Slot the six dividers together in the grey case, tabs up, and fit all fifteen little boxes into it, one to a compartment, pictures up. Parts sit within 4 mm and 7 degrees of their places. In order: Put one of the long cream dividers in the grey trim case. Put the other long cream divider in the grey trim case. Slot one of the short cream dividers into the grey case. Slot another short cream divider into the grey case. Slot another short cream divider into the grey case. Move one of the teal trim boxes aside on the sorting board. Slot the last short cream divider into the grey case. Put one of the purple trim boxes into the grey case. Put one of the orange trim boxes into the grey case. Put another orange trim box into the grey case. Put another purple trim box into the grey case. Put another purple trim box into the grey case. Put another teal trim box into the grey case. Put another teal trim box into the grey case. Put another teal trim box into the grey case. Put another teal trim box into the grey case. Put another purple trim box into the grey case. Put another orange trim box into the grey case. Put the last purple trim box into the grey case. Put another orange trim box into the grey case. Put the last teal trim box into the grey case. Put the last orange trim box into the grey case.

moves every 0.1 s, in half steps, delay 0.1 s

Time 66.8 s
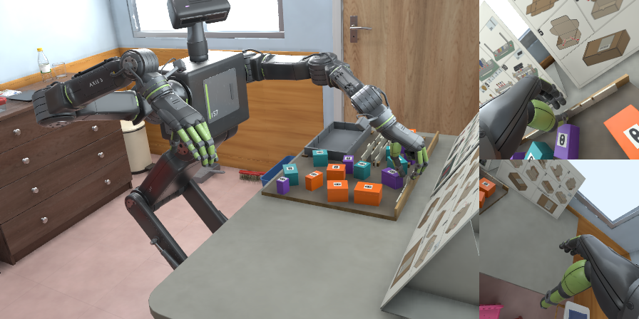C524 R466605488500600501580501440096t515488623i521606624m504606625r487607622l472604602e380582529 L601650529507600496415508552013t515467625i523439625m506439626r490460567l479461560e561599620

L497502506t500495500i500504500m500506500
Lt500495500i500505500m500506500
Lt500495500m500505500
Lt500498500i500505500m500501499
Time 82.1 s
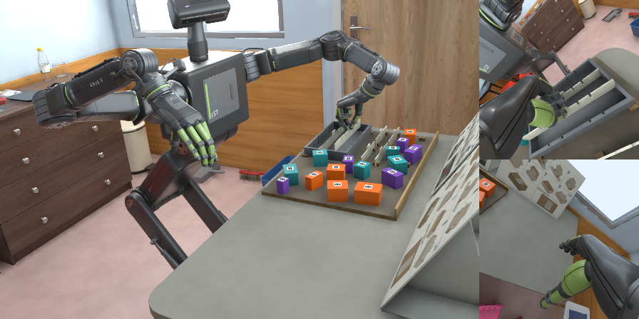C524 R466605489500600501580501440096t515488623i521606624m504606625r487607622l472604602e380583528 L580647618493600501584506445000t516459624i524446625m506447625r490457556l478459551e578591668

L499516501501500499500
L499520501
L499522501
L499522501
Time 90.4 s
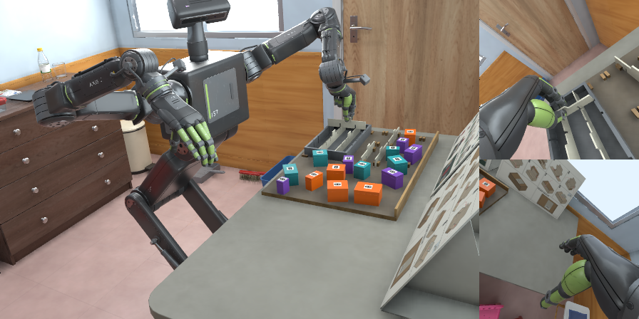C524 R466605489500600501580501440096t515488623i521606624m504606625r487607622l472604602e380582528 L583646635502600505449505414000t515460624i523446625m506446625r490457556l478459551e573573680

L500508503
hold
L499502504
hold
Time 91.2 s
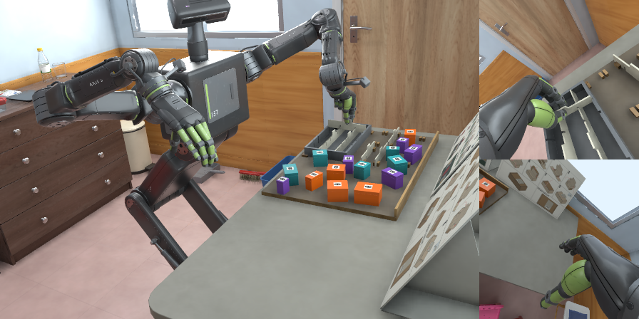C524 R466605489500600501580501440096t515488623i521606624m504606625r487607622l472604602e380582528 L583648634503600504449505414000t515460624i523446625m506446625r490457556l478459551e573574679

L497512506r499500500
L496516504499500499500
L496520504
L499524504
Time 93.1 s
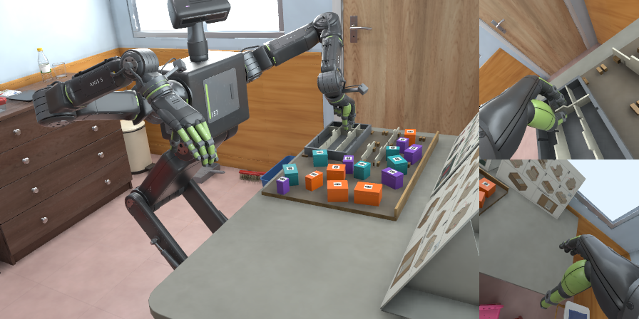C524 R466605489500600501580501440096t515488623i521606624m504606625r487607622l472604602e380582528 L582654635505600503449505414008t515464624i524442625m507441624r489457557l478459552e574577679

L500466500500502500500t500502501i500499500m500498501r500501503
L501456493500510500500r500500502l500500503e490474505
L505450480500522500500r500500502l500500502e489470500
L507462457500544500500e491476492
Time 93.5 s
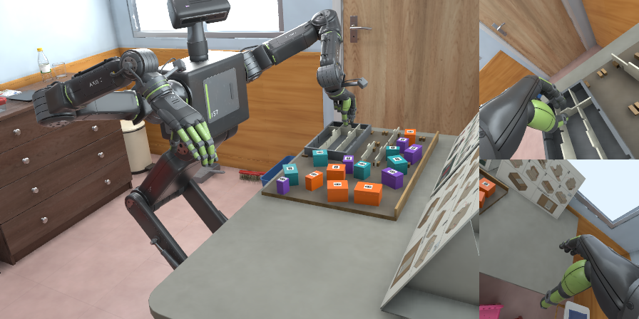C524 R466605489500600501580501440096t515488623i521606624m504606625r487607622l472604602e380582528 L583648634505600503446505416016t515469625i524438625m507438625r490459563l478460557e573574680

L509482437501564501500r500500502e495486485
L511492426501576501500l501500501e498492485
L512498424500582500500e500498494
L512500422499582501500r500501501e501502501
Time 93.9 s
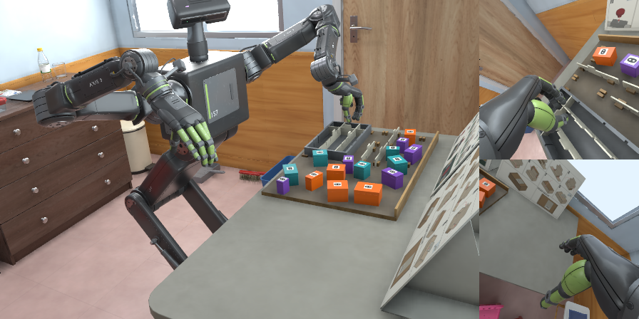C524 R466605489500600501580501440096t515488623i521606624m504606625r487607622l472604602e380582528 L584642621505600502416505447016t515469625i524438625m507438625r490459565l478461559e572570677

L511500423499582501500e503506506
L512500422499584499500e503510508
L512500424499582499500e505514510
L513506433499572499500e507518507
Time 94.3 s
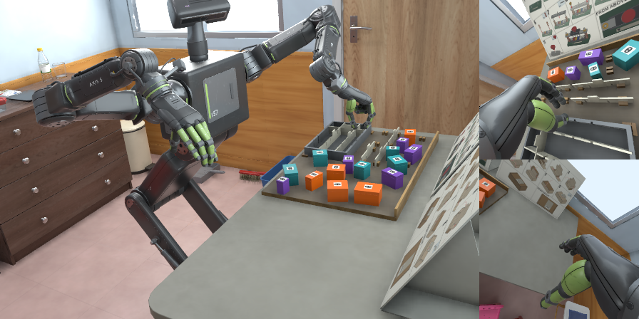C524 R466605489500600501580500440096t515488623i521606624m504606625r487607622l472604602e380582528 L587642603505600499400505506016t515469625i524438625m507438625r490460566l479460559e572571677

L510512444499558499500e509520502
L506520464499540499500e508520500
L502522483497522500500e506516500
L503514497497508500500
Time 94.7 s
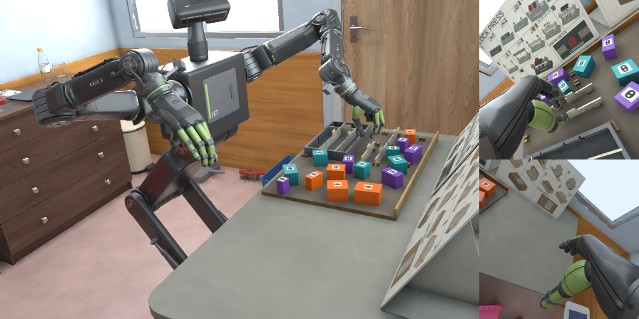C524 R466605489500600501580501440096t515488623i521606624m504606625r487607622l472604602e380582528 L589645591505600498413506549016t515469625i524438625m507437625r490460566l479460559e574574677

hold
L500500503
hold
hold
hold
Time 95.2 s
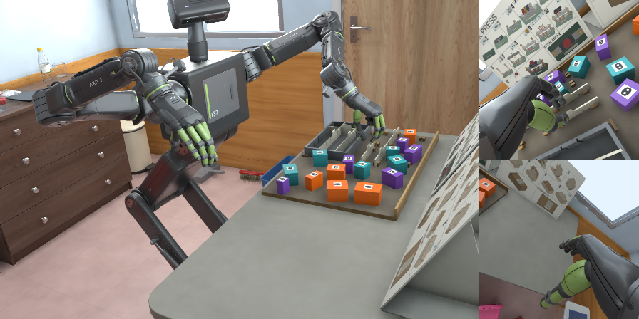C524 R466605489500600501580501440096t515488623i521606624m504606625r487607622l472604602e380582528 L589647590505600497415506552016t515469625i524438625m507437625r490460566l479460559e574576677

hold
L501498501
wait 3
L499512504
L499524504t500497500i500501500m500501500
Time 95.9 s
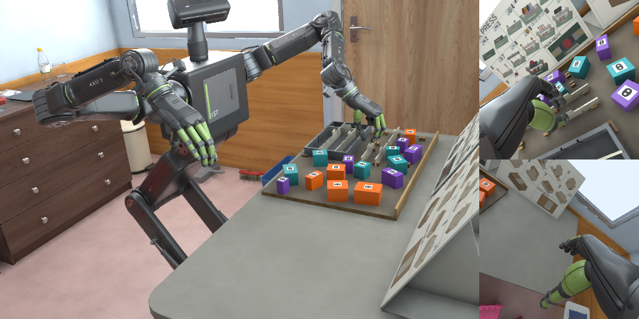C524 R466605489500600501580501440096t515488623i521606624m504606625r487607622l472604602e380582528 L589647590505600497415506552016t515469625i524438625m507437625r490460566l479460559e574576677

L502528504t500498500m500502500
L500524503t500494500i500505500m500505500
L500516503t500494500i500505500m500505500
Lt500494500i500505500m500505500
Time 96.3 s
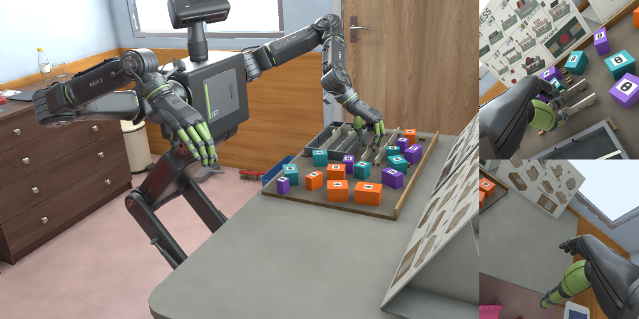C524 R466605489500600501580501440096t515488623i521606624m504606625r487607622l472604602e380582528 L589653590505600497415506552012t515466625i524439625m507440625r490460566l479460559e575579676

L500500503t500494500i500505500m500506500
Lt500495500i500505500m500506500
Lt500498500i500506500m500505500
Lt500493498i499502499m499502499r500500499
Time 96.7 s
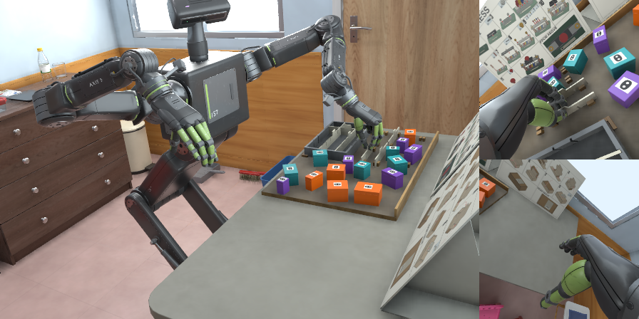C524 R466605489500600501580501440096t515488623i521606624m504606625r487607622l472604602e380582528 L589653590505600497415506552000t515461625i524445626m507446626r490460566l479460559e575579676

L500498503t501488495i499503498m499503497r500500497l500500498
L500486503t501486495
L500466503500502500500t501487496i499506498m500506497r500500497l501500497
L497442506500508500500r500500497e488470519
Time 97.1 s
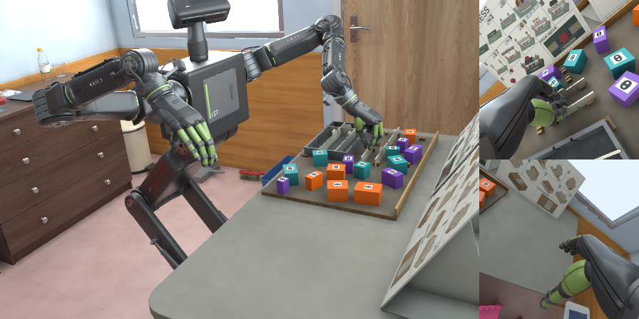C524 R466605489500600501580501440096t515488623i521606624m504606625r487607622l472604602e380582528 L589652590505600497415506552000t515459625i524445626m506445626r490460564l478460558e575579676

L493428510500516500500l501499498e484466535
L484440523501540501500r500500497l500500498e486486563
L475464536501562501500e485508584
L471482544501572501500r500499497l500500498e485522587
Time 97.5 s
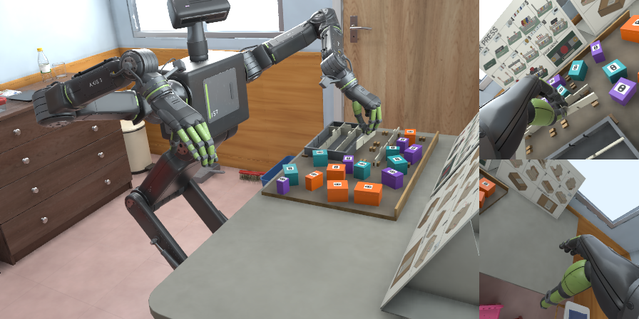C524 R466606488500600501580501440096t515488623i521606624m504606625r487607622l472604602e380582528 L587640592504600497424505565000t515459625i524446626m507445626r490460561l479460555e572574684

L469494542501574501500e486530577
L469498540499574501500t502488496r500499497l500499498e490544564
L469500540499576501500e495564555
L471500541500576500500e498564541
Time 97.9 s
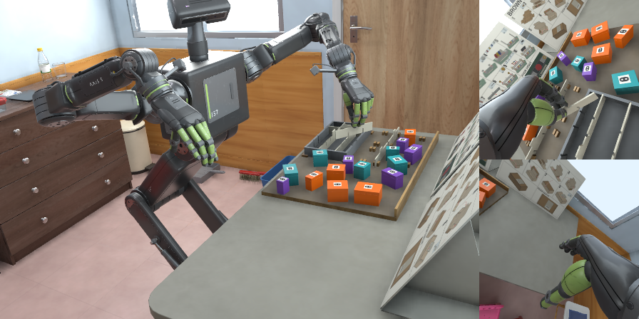C524 R466605489500600501580501440096t515488623i521606624m504606625r487607622l472604602e380582528 L580638601501600496469505595000t515459625i524446626m507446626r490459558l478460553e570580701

L471502544500578500500r500499499l500499499e497546527
L471502541499574501500e498528514
L470506535499570501500e502518504
L476512529499556501500i498506497r500498499e504514496
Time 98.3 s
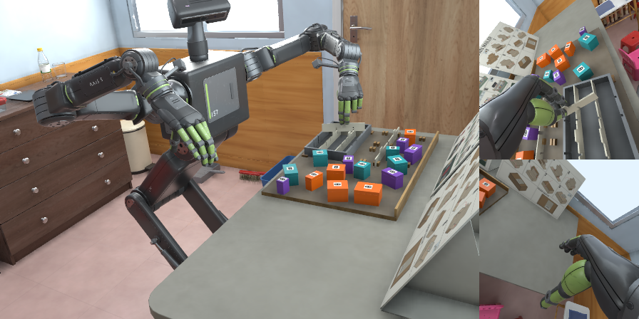C524 R466605489500600501580500440096t515488623i521606624m504606625r487607622l472604602e380582528 L574638609499600494524506597000t515459625i524446626m507446626r490459557l478458552e569591708

L485514519499534501500e503508497
L493512510500518500500
hold
hold
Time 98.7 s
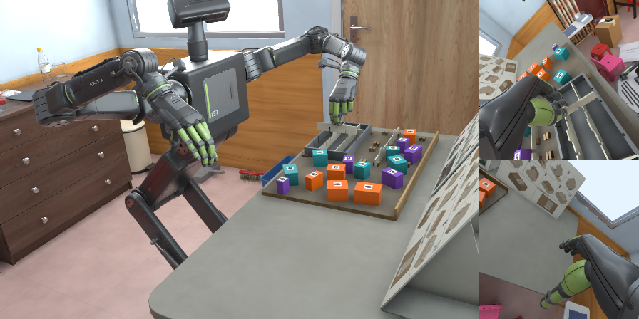C524 R466605489500600501580501440096t515488623i521606624m504606625r487607622l472604602e380582528 L570641614497600494552507585000t515459625i524446625m507446626r490457556l478458551e569593708

hold
L500510503500500497500
L500518503497500494500
L500520503
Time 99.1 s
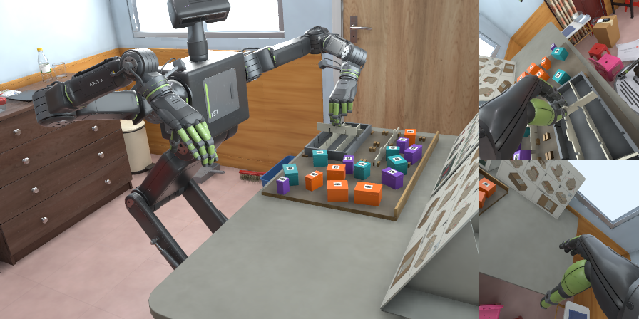C524 R466605489500600501580500440096t515488623i521606624m504606625r487607622l472604602e380582528 L570642614498600494552506585000t515459625i524446625m507446626r490457556l478458551e569593708

L499516501
L499514501
L499512501
L500510503
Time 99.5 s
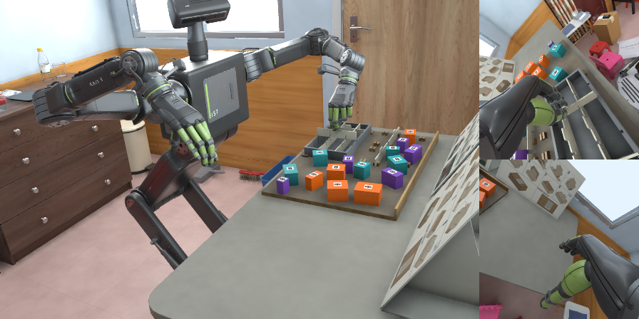C524 R466605489500600501580500440096t515488623i521606624m504606625r487607622l472604602e380582528 L570646614499600493552506585000t515459625i524446625m507446626r490457556l478458551e569595708

L500508503
L501506501
hold
hold
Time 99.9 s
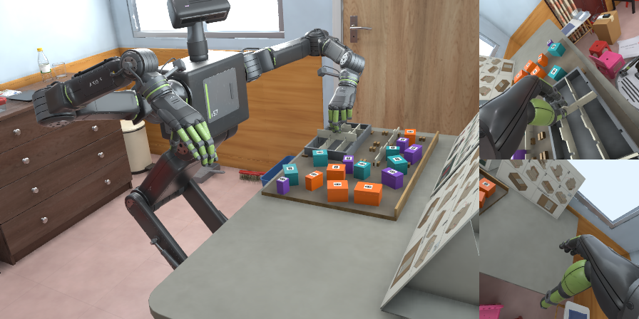C524 R466605489500600501580500440096t515488623i521606624m504606625r487607622l472604602e380582528 L570647614500600493552506585000t515459625i524446625m507446626r490457556l478458551e569595708

L499504501501500499500t502485495i499507498m499508497
L499506501t503478491i498510496m498511494r500500501
L499510501t503474488i497512495m498513493
L499514501500500500500r499500500
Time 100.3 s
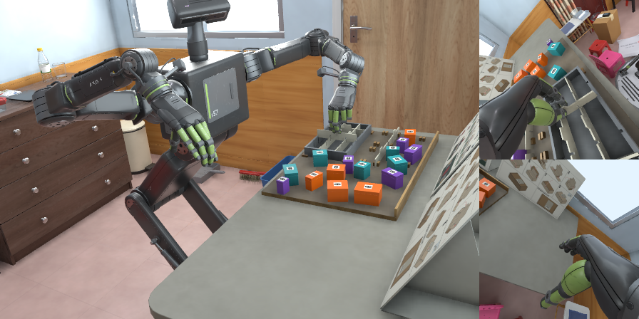C524 R466605489500600501580500440096t515488623i521606624m504606625r487607622l472604602e380582528 L570647614500600493552506585000t515459625i524446626m507446626r490457556l478458551e569595708

L500518503i497512495
L500520503
L500522503
L501522501
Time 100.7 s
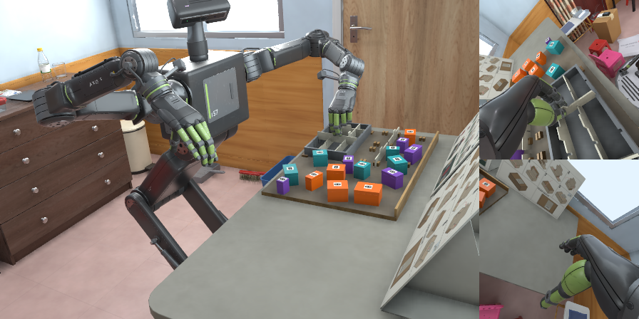C524 R466605489500600501580500440096t515488623i521606624m504606625r487607622l472604602e380582528 L570650614500600493552506585000t514458625i523446625m505446626r489457556l478458551e569596708

L501524501
L501524501
hold
hold
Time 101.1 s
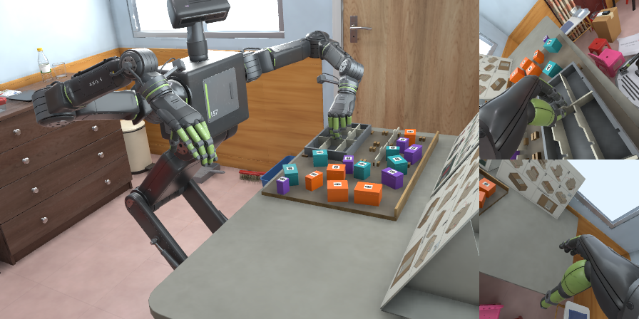C524 R466605489500600501580500440096t515488623i521606624m504606625r487607622l472604602e380582528 L570653614501600493552506585000t514458625i523446625m505446625r489457556l478458551e569597708

hold
L503512503t503481492i499509496m500509495
L503508503t501493498i500503499m500503499
L501506501t500501500i500499500m500499500
L501502501t500503500i500497500m500497500
Lt500505500i499495500m500495500
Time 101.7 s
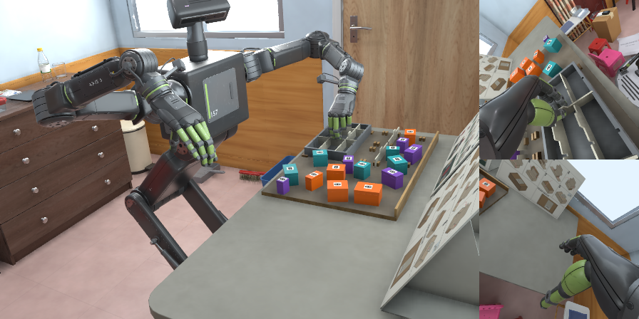C524 R466605489500600501580500440096t515488623i521606624m504606625r487607622l472604602e380582528 L570653614501600493552506585000t514459625i523445625m505445625r489457556l478458551e570597708

L501496501t500509500i500492500m500492500r500502503l501502502
L501482501t501507500i500495500m501495500r501503504l500501503
L501466501499498499500i501497500m501497500r501502507l501502506
L511456500500488500500e495480506
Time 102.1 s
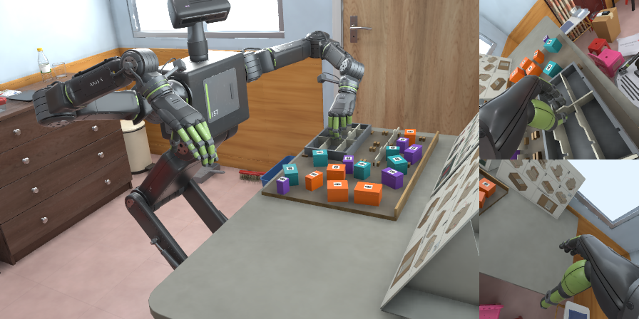C524 R466605489500600501580501440096t515488623i521606624m504606625r487607622l472604602e380582528 L570652614500600493552506585014t514467625i523438625m505438625r490459559l478460553e569597708

L526452502500476500500r500500504l500500503
L548464504501456501500l500500502
L567480504500436503500r500500502l500500502
L578494504500424503500r500500502
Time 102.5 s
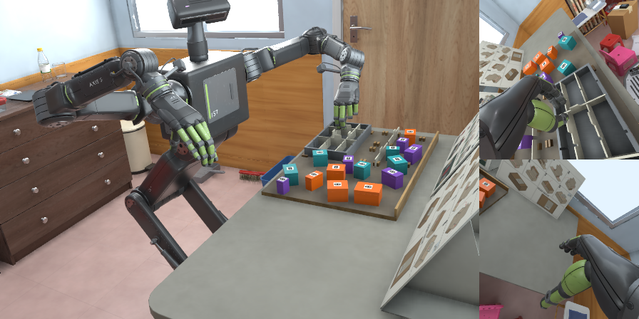C524 R466605489500600501580500440096t515488623i521606624m504606625r487607622l472604602e380582528 L576643614501600494535505594015t515468625i524438625m506438625r490460564l478460558e568594711

L584498504500420500500
L585498502500418500500
L585498502499418501500e504484490
L584500504497418500500e509480478
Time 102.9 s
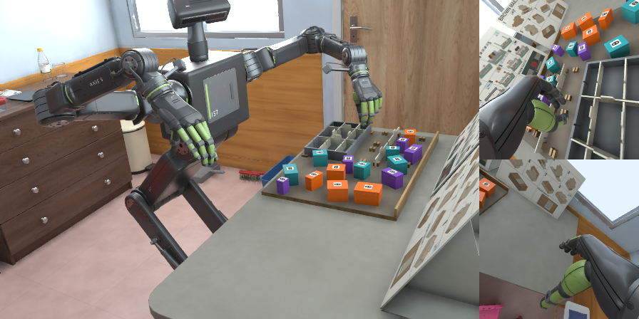C524 R466605489500600501580500440096t515488623i521606624m504606625r487607622l472604602e380582528 L594642615503600495476505597016t515468625i524438625m506438625r490460566l478461559e566593713

L582500502499420499500
L572506501499428499500
L561514502499440499500
L540520501500460500500
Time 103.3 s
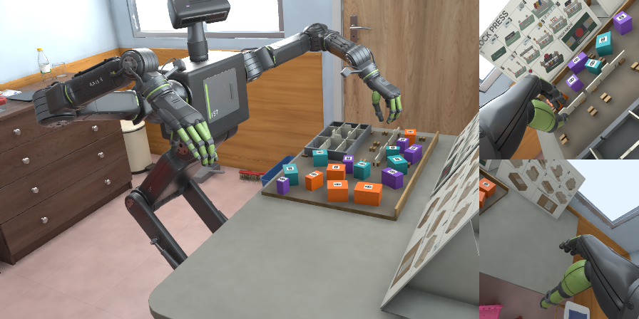C524 R466605489500600501580500440096t515488623i521606624m504606625r487607622l472604602e380582528 L611643615504600495427506568016t515468625i524438625m506438625r490460566l478461559e569590707

L520522502501480499500
L506514503
L500504503500498500500
hold
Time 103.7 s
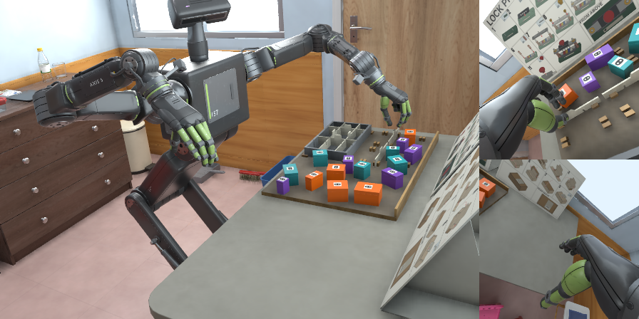C524 R466605489500600501580501440096t515488623i521606624m504606625r487607622l472604602e380582528 L617647616506600497415506552016t515468625i524438625m506438625r490460566l478461559e571590703

hold
hold
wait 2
L499500499
hold
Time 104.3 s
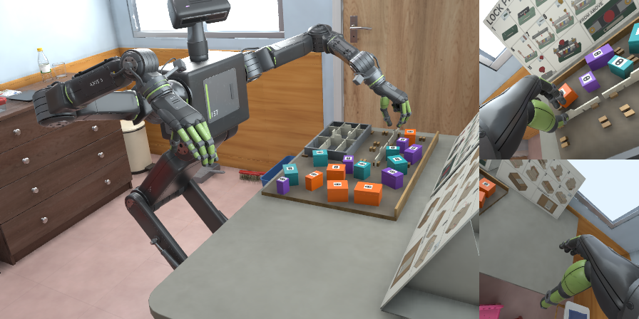C524 R466605489500600501580501440096t515488623i521606624m504606625r487607622l472604602e380582528 L617647616505600496415506552016t515468625i524438625m506438625r490460566l478461559e571590703

hold
hold
L499510501
L499522501t500498500m500501500
L499526501t500499500i500501500
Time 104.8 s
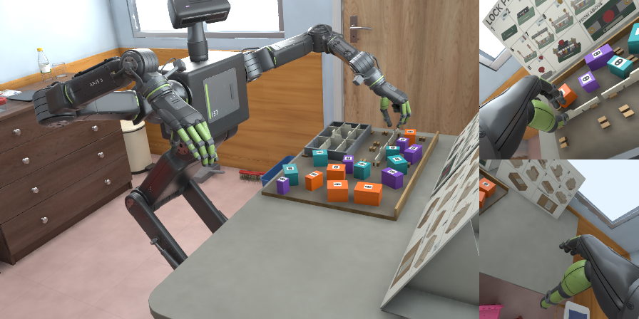C524 R466605489500600501580501440096t515488623i521606624m504606625r487607622l472604602e380582528 L617648615505600496415506552016t515468625i524438625m506438625r490460566l478461559e571590702

L499522501t500494500i500505500m500505500e501502499
L499514501t500494500m500505500e500498500
L500506500i500505500m500505500
Lt500494500i500505500m500505500
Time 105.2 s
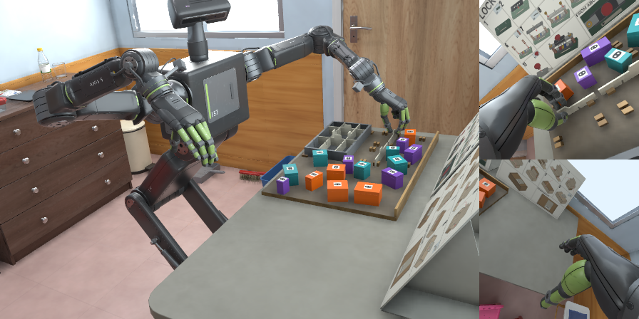C524 R466605489500600501580501440096t515488623i521606624m504606625r487607622l472604602e380582528 L617653615505600497415506552007t515464625i524441626m506442625r490460566l478461559e572591702

Lt500495500i500505500m500505500
Li500506500m500505500
Lt500495498i499502499m500502499
L500498503t501490496i499503498m500503497r500500498l501500498
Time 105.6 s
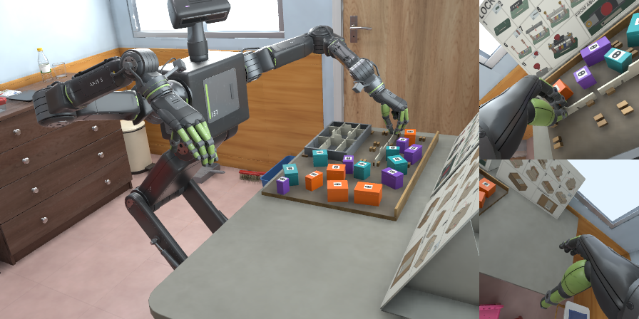C524 R466605489500600501580500440096t515488623i521606624m504606625r487607622l472604602e380582528 L617653615505600496415506552000t515461626i524446626m506446626r490460566l478461559e572591702

L500484503t501487495i498503498m500504497r500500497
L499464501i499504498l501500497
L492442500499506499500i499506498m499506497r500500497
L480430498500516500500r500500497l500500498
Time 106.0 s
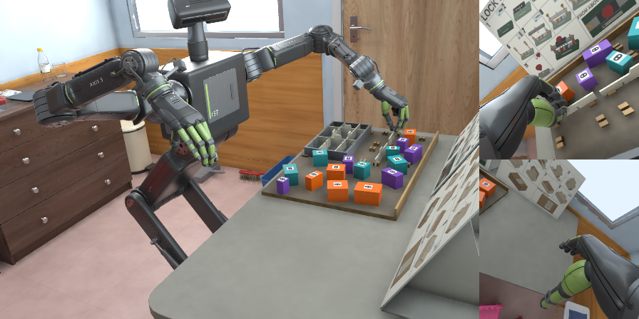C524 R466605489500600501580501440096t515488623i521606624m504606625r487607622l472604602e380582528 L617650615505600496415506552000t515459624i524445626m507445625r490460563l479461557e571590702

L456442492501540501500l500500498
L430464487503562500500r500500497l500499498e486496528
L415484487503574500500e487502526
L406494484501582501500r500500497l500499498e491506519
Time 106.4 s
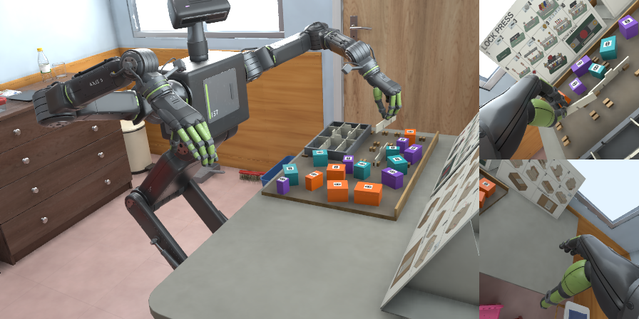C524 R466605489500600501580501440096t515488623i521606624m504606625r487607622l472604602e380582528 L607638613504600496433506574000t515459624i524446626m506446625r491460560l479460555e569588707

L404498483500584503500
L404500483500584503500
L404500480499584501500m500505498r499499499l500499498
L406502481499582501500
